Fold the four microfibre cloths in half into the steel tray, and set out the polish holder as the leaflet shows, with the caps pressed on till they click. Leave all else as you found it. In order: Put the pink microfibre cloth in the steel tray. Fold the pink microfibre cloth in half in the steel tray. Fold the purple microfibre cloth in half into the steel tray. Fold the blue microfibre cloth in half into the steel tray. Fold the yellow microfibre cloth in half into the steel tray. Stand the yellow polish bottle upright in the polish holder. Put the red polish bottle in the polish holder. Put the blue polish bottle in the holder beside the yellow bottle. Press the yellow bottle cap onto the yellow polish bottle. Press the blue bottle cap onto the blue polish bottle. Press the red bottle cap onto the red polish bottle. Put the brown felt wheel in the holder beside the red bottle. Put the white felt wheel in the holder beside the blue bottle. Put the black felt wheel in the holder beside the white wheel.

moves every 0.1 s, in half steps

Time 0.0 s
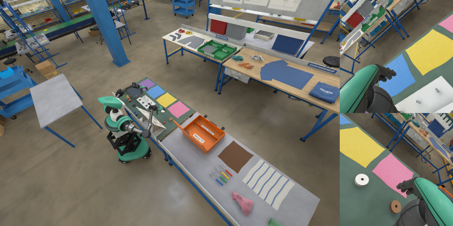C550 R432866559500600500575500566096t515488623i521606624m504606625r487607622l472604602e396852467 L367853650499600500425500434096t515512623i521394624m504394625r487393622l472396602e275846650

hold
E510498
E535493
E569486
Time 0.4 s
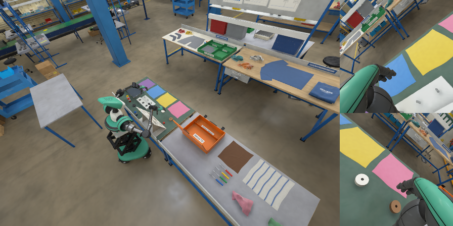C550 R432866559500600500575500566096t515488623i521606624m504606625r487607622l472604602e396852467 L367853650499600500425500434096t515512623i521394624m504394625r487393622l472396602e275846650

E598479
E612476
E607477
E583483
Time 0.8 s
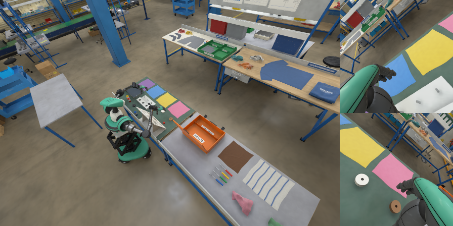C550 R432866559500600500575500566096t515488623i521606624m504606625r487607622l472604602e396852467 L367853650499600500425500434096t515512623i521394624m504394625r487393622l472396602e275846650

hold
hold
hold
hold
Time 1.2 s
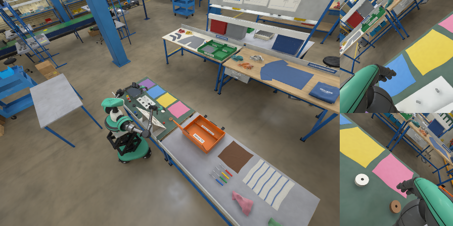C550 R432866559500600500575500566096t515488623i521606624m504606625r487607622l472604602e396852467 L367853650499600500425500434096t515512623i521394624m504394625r487393622l472396602e275846650

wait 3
E496499
E479497
E452494
E419490
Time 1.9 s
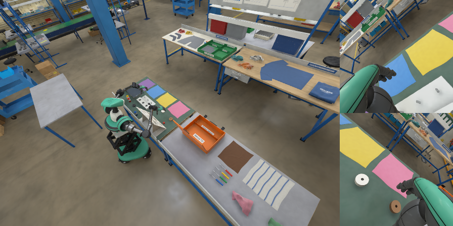C550 R432866559500600500575500566096t515488623i521606624m504606625r487607622l472604602e396852467 L367853650499600500425500434096t515512623i521394624m504394625r487393622l472396602e275846650

E389486
E365483
E349481
E343480
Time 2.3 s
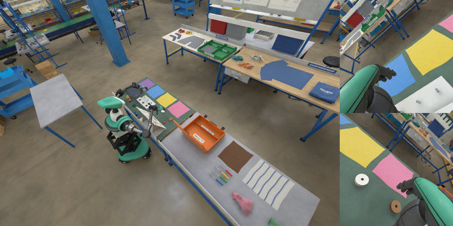C550 R432866559500600500575500566096t515488623i521606624m504606625r487607622l472604602e396852467 L367853650499600500425500434096t515512623i521394624m504394625r487393622l472396602e275846650

E347481
E361483
E384486
E415489
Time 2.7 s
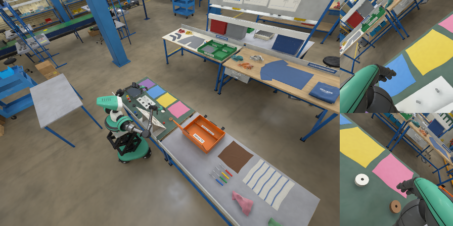C550 R432866559500600500575500566096t515488623i521606624m504606625r487607622l472604602e396852467 L367853650499600500425500434096t515512623i521394624m504394625r487393622l472396602e275846650

E449493
hold
hold
hold
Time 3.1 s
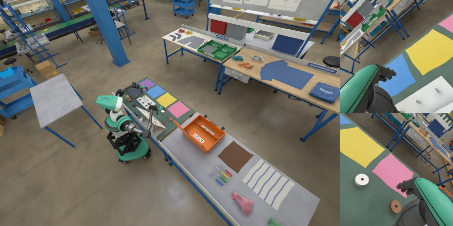C550 R432866559500600500575500566096t515488623i521606624m504606625r487607622l472604602e396852467 L367853650499600500425500434096t515512623i521394624m504394625r487393622l472396602e275846650

hold
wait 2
E502500
E512501
E533502
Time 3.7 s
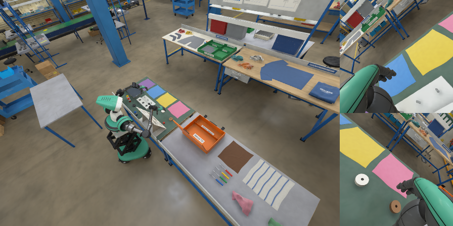C550 R432866559500600500575500566096t515488623i521606624m504606625r487607622l472604602e396852467 L367853650499600500425500434096t515512623i521394624m504394625r487393622l472396602e275846650

E560503
E589504
E616505
E638506
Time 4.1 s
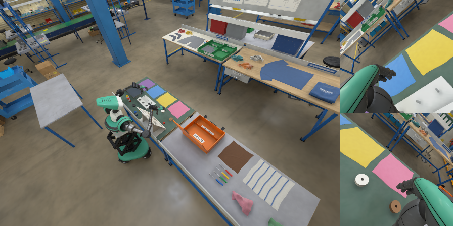C550 R432866559500600500575500566096t515488623i521606624m504606625r487607622l472604602e396852467 L367853650499600500425500434096t515512623i521394624m504394625r487393622l472396602e275846650

E656507
E667508
E673508
E671508
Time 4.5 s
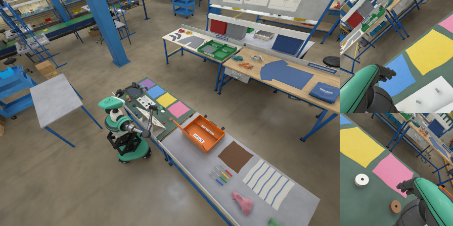C550 R432866559500600500575500566096t515488623i521606624m504606625r487607622l472604602e396852467 L367853650499600500425500434096t515512623i521394624m504394625r487393622l472396602e275846650

E664507
E650506
E630506
E605505
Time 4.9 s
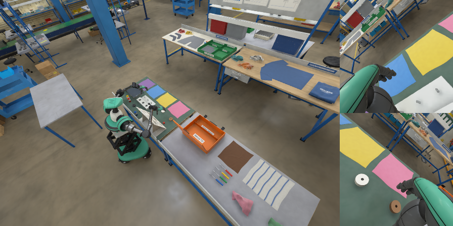C550 R432866559500600500575500566096t515488623i521606624m504606625r487607622l472604602e396852467 L367853650499600500425500434096t515512623i521394624m504394625r487393622l472396602e275846650

E576504
E546502
hold
hold
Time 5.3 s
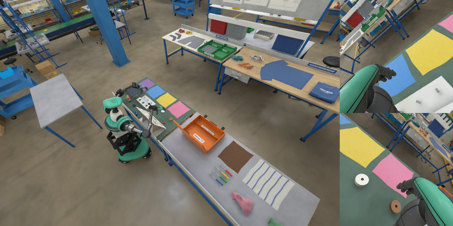C550 R432866559500600500575500566096t515488623i521606624m504606625r487607622l472604602e396852467 L367853650499600500425500434096t515512623i521394624m504394625r487393622l472396602e275846650

hold
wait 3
E499500
E491500
E475499
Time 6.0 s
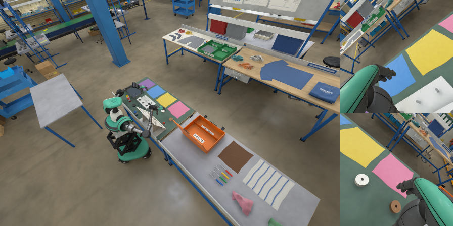C550 R432866559500600500575500566096t515488623i521606624m504606625r487607622l472604602e396852467 L367853650499600500425500434096t515512623i521394624m504394625r487393622l472396602e275846650

E453498
E429497
E406497
E384496
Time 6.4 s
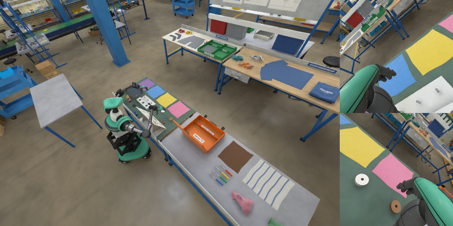C550 R432866559500600500575500566096t515488623i521606624m504606625r487607622l472604602e396852467 L367853650499600500425500434096t515512623i521394624m504394625r487393622l472396602e275846650

E364496
E347495
E334495
E324495
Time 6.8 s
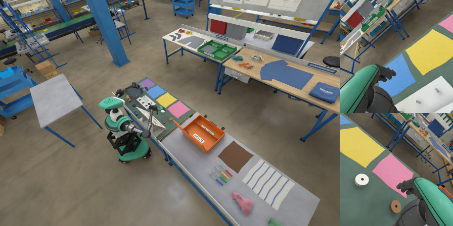C550 R432866559500600500575500566096t515488623i521606624m504606625r487607622l472604602e396852467 L367853650499600500425500434096t515512623i521394624m504394625r487393622l472396602e275846650

E318494
E317494
E319494
E325495
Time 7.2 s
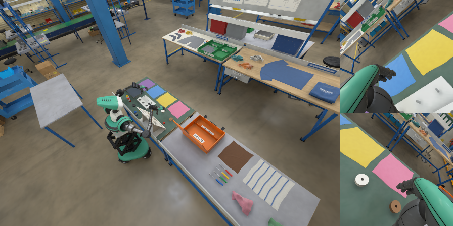C550 R432866559500600500575500566096t515488623i521606624m504606625r487607622l472604602e396852467 L367853650499600500425500434096t515512623i521394624m504394625r487393622l472396602e275846650

E335495
E349495
E366496
E385496
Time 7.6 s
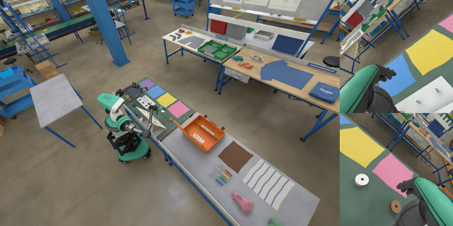C550 R432866559500600500575500566096t515488623i521606624m504606625r487607622l472604602e396852467 L367853650499600500425500434096t515512623i521394624m504394625r487393622l472396602e275846650

E408497
E432498
E458499
hold
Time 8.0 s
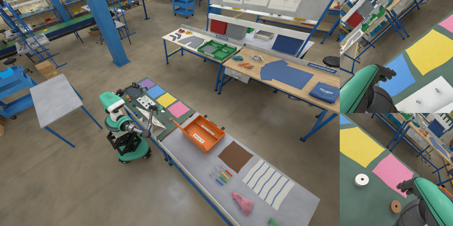C550 R432866559500600500575500566096t515488623i521606624m504606625r487607622l472604602e396852467 L367853650499600500425500434096t515512623i521394624m504394625r487393622l472396602e275846650

hold
hold
hold
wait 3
E509505
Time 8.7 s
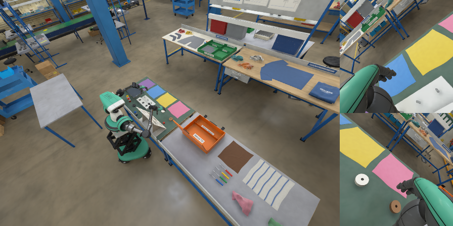C550 R432866559500600500575500566096t515488623i521606624m504606625r487607622l472604602e396852467 L367853650499600500425500434096t515512623i521394624m504394625r487393622l472396602e275846650

E531517
E562534
E594553
E622569
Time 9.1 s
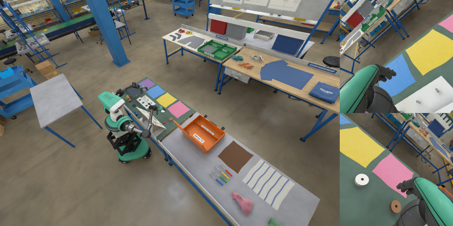C550 R432866559500600500575500566096t515488623i521606624m504606625r487607622l472604602e396852467 L367853650499600500425500434096t515512623i521394624m504394625r487393622l472396602e275846650

E642580
E654586
E655587
E645582
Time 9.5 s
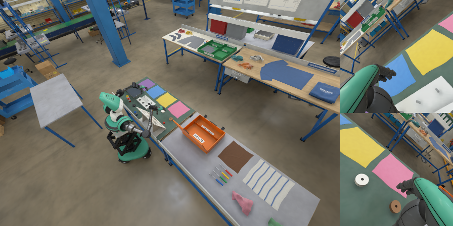C550 R432866559500600500575500566096t515488623i521606624m504606625r487607622l472604602e396852467 L367853650499600500425500434096t515512623i521394624m504394625r487393622l472396602e275846650

E626571
E598555
E565536
hold
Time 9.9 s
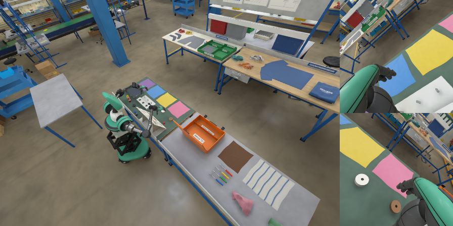C550 R432866559500600500575500566096t515488623i521606624m504606625r487607622l472604602e396852467 L367853650499600500425500434096t515512623i521394624m504394625r487393622l472396602e275846650

hold
hold
hold
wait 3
E491495
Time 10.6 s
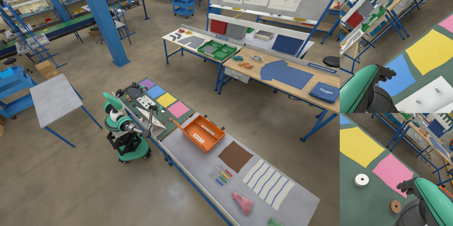C550 R432866559500600500575500566096t515488623i521606624m504606625r487607622l472604602e396852467 L367853650499600500425500434096t515512623i521394624m504394625r487393622l472396602e275846650

E470482
E438464
E405445
E377428
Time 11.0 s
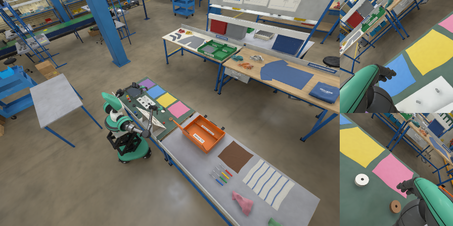C550 R432866559500600500575500566096t515488623i521606624m504606625r487607622l472604602e396852467 L367853650499600500425500434096t515512623i521394624m504394625r487393622l472396602e275846650

E358417
E349412
E353415
E368424
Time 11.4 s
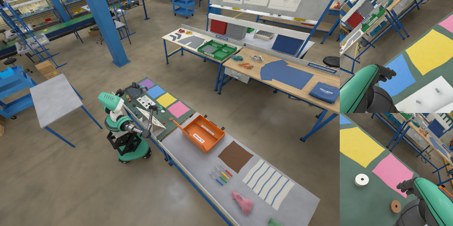C550 R432866559500600500575500566096t515488623i521606624m504606625r487607622l472604602e396852467 L367853650499600500425500434096t515512623i521394624m504394625r487393622l472396602e275846650

E394439
E429458
hold
hold
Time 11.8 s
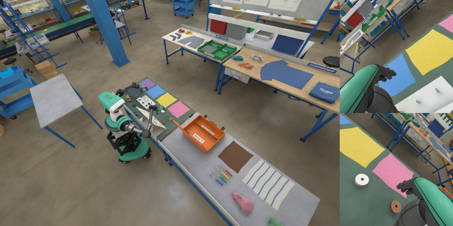C550 R432866559500600500575500566096t515488623i521606624m504606625r487607622l472604602e396852467 L367853650499600500425500434096t515512623i521394624m504394625r487393622l472396602e275846650

hold
hold
hold
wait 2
R499494498 L499494498
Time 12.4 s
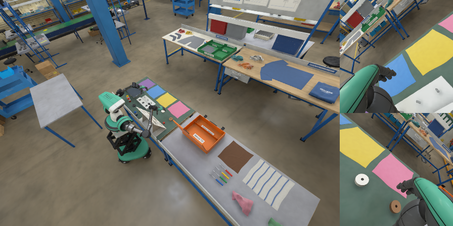C550 R432866559500600500575500566096t515488623i521606624m504606625r487607622l472604602e396852467 L367853650499600500425500434096t515512623i521394624m504394625r487393622l472396602e275846650

R499482498e497494504 L499482498e505498493
R497466499502500499500e494484506 L497466499502500499500e507490487
R497454499e492472507 L496454497e505476484
R498448496e494470510 L496450497e507470483
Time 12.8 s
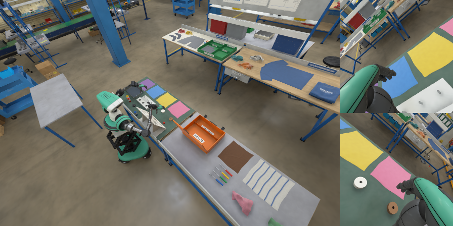C550 R432858559501600501575499566096t515488623i521606624m504606625r487607622l472604602e396849468 L366845650500600501425501434096t515512623i521394624m504394625r487393622l472396602e277843648

R499450498e495468512 L499450498e507466483
R500458500e493468508 L500458500e503468485
R501462502e492468507 L500462500e501468486
R498462501e492466507 L501460502e501466486
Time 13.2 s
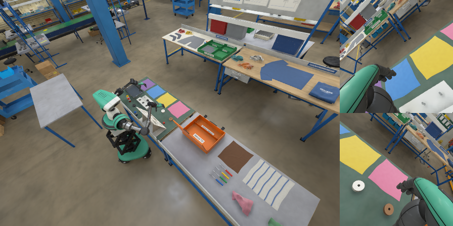C550 R431848559500600500575499566096t515488623i521606624m504606625r487607622l472604602e394842470 L366835650500600501425501434096t515512623i521394624m504394625r487393622l472396602e278836645

R498460501e491466505 L500460500e501464486
R500460500e491464505 L500462500e500464487
R500460500e492464507 L500462500e500464487
R500462500e493466504 L500464500e501466486
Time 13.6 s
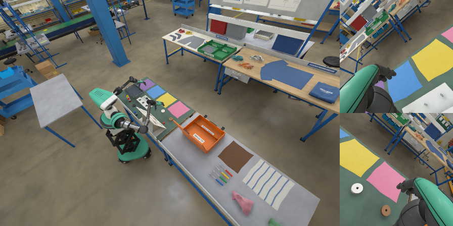C550 R431839559500600500575499566096t515488623i521606624m504606625r487607622l472604602e393835471 L367826650500600501425501434096t515512623i521394624m504394625r487393622l472396602e278828642

R501462502e492466507 L500462500e503468485
R501462502e492466507 L501462502e503466485
R500464500e492466507 L501464502e503468485
R500476500e490472503 L501476502e501474486
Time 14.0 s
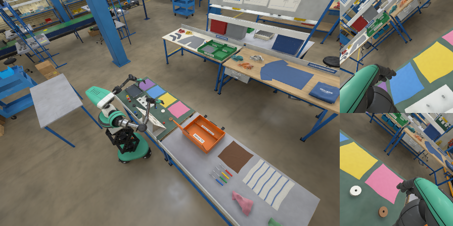C550 R432832559500600500575499566096t515488623i521606624m504606625r487607622l472604602e391827473 L367818650500600501425501434096t515512623i521394624m504394625r487393622l472396602e279820638

R501486502e494486506 L500488500498500501500e505492488
R501498502498500501500e497500506 L500498500e507504492
R500504500498500501500 L501504502
hold
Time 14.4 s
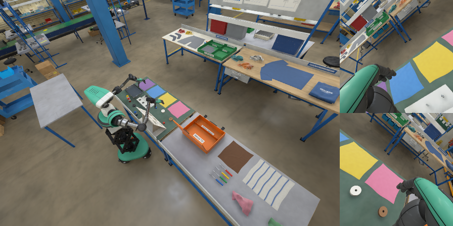C550 R432832559500600500575500566096t515488623i521606624m504606625r487607622l472604602e390826473 L367818650500600500425500434096t515512623i521394624m504394625r487393622l472396602e280820636

hold
hold
R499496498 B499499500
B495496500
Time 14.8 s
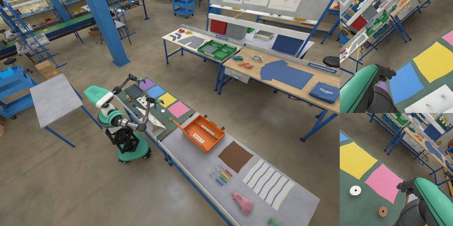C550 R432831559500600500575500566096t515488623i521606624m504606625r487607622l472604602e390826473 L367818650500600500425500434096t515512623i521394624m504394625r487393622l472396602e280820636

B489493500
B482489500
B477484500
B472480500
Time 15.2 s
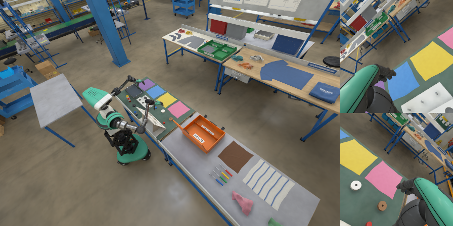C550 R429831549500600499575500566096t515488623i521606624m504606625r487607622l472604602e388826465 L364818641500600500425500434096t515512623i521394624m504394625r487393622l472396602e278820628

B467478500
B463476500
B459473500
B456471500
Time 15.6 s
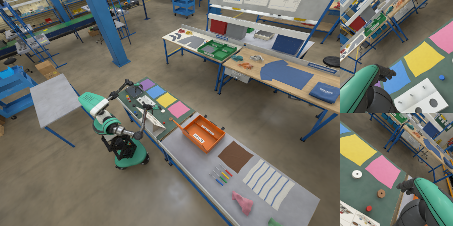C550 R424831530500600499575500566096t515488623i521606624m504606625r487607622l472604602e383826447 L359818622500600500425500434096t515512623i521394624m504394625r487393622l472396602e273820610

B454469500
B453468500
L501498497 B453468500
B453468500
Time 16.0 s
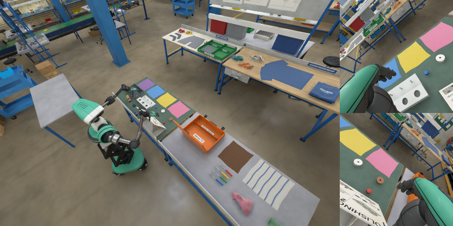C550 R418831506500600500575500566096t515488623i521606624m504606625r487607622l472604602e377826424 L353818597500600500425500434096t515512623i521394624m504394625r487393622l472396602e267820587

B453468500
B454469501
B457471501
B460473500
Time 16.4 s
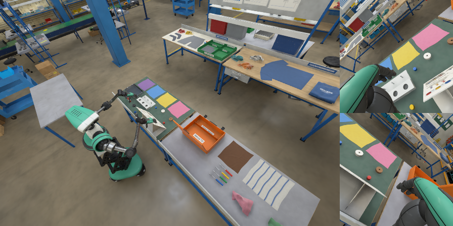C550 R412831483500600500575500566096t515488623i521606624m504606625r487607622l472604602e372826401 L347817575500600500425500434096t515512623i521394624m504394625r487393622l472396602e261820564

B464476499
B468479500
B473482500
B478485500
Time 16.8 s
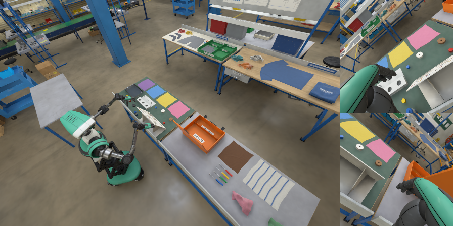C550 R408831468500600500575500566096t515488623i521606624m504606625r487607622l472604602e367826384 L343818559500600500425500434096t515512623i521394624m504394625r487393622l472396602e257820547

B484489500
B490493500
B495497500
B499498500
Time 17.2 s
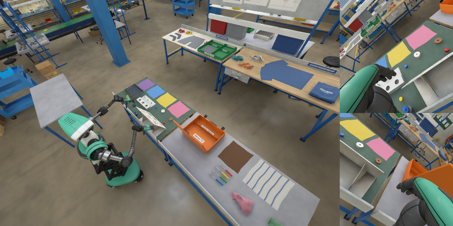C550 R407831463500600500575500566096t515488623i521606624m504606625r487607622l472604602e366826378 L342818555500600500425500434096t515512623i521394624m504394625r487393622l472396602e255820541

B500497500
B500494500
B500490500
B500487500
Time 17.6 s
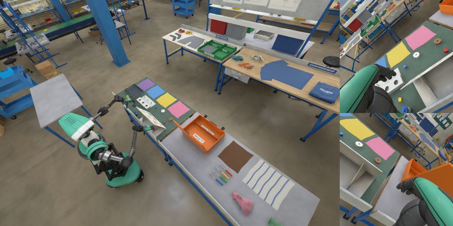C550 R409831462500600500575500566096t515488623i521606624m504606625r487607622l472604602e367826377 L344818553500600500425500434096t515512623i521394624m504394625r487393622l472396602e257820540

B500484500
B500482500
B500479501
B500477501
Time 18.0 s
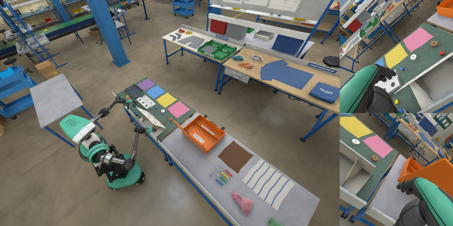C550 R415831456500600500575500566096t515488623i521606624m504606625r487607622l472604602e373826371 L350818547500600500425500434096t515512623i521394624m504394625r487393622l472396602e262820534

B500474500
B500472500
B500469500
B500466500
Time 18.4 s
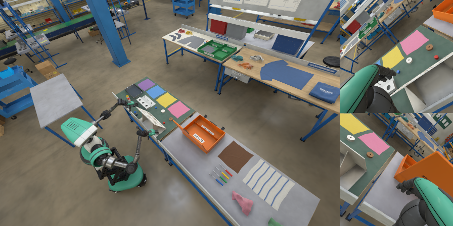C550 R423831446500600500575500566096t515488623i521606624m504606625r487607622l472604602e381826362 L358818538500600500425500434096t515512623i521394624m504394625r487393622l472396602e270820525

B500463500
B500461500
B500459500
B500457500
